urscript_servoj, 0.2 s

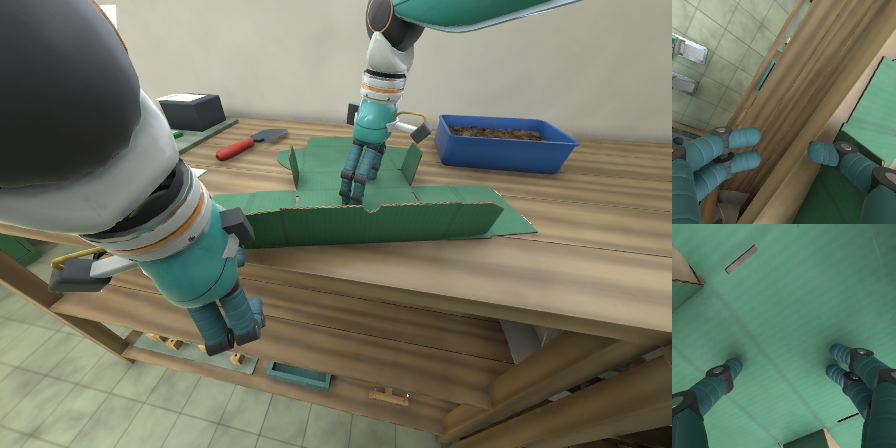R joints 87 22 -81 54 89 -71 -108, 568 -18 19, 4 9 -100, -92 39 0, 85, tips 0 -51 146, 12 52 145, -12 50 147. L joints 76 50 -91 132 45 -83 -51, 343 126 11, 32 4 -95, 87 39 31, 40, tips 0 29 129, 12 -28 130, -12 -28 130. Torso joints 478. Base. Head 4 40. Camera 192 6 240, 76 5 -65, 7 -100 0
servoj([1.5255, 0.3881, -1.4197, 0.9433, 1.5490, -1.2390, -1.8867]) # right
rq_move(84) # right
set_thumb([0.000, -0.051, 0.146]) # right
set_index([0.012, 0.052, 0.145]) # right
set_middle([-0.012, 0.050, 0.147]) # right
servoj([1.3241, 0.8730, -1.5911, 2.3087, 0.7826, -1.4480, -0.8936]) # left
rq_move(173) # left
set_thumb([0.000, 0.029, 0.129]) # left
set_index([0.012, -0.028, 0.130]) # left
set_middle([-0.012, -0.028, 0.130]) # left
set_torso([0.478])
set_base([0.000, 0.000, 0.0000])
set_head([0.0717, 0.7046])

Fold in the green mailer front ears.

servoj([1.5148, 0.3788, -1.4296, 0.9336, 1.5311, -1.2176, -1.8812]) # right
rq_move(87) # right
set_index([0.012, 0.050, 0.147]) # right
servoj([1.2830, 0.8065, -1.6460, 2.3078, 0.5670, -1.5480, -0.7787]) # left
set_torso([0.477])
set_base([0.000, 0.000, 0.0007])
set_head([0.0708, 0.7029])
